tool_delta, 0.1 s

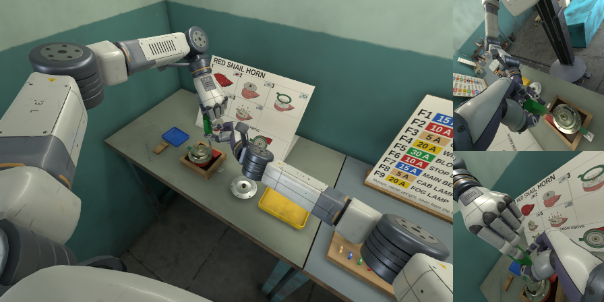R -50 479 519, -87 31 39, 41 0 91, 13, tips 15 24 124, 15 60 126, 6 45 63, -10 43 56, -22 42 51. L -54 436 519, 1 100 0, -50 0 87, 24, tips 15 -20 125, 15 -74 126, 7 -44 74, -10 -40 66, -21 -39 59. Base. Head 24 48. Camera 644, 0 74 67, 100 0 0

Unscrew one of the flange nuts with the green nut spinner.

R500500500500500500487t501513497i502487496m500500500r500500500l500500500 L501500501500501555499t500500500i500499500m500500499r500500500l500500500 B500500500 E499500
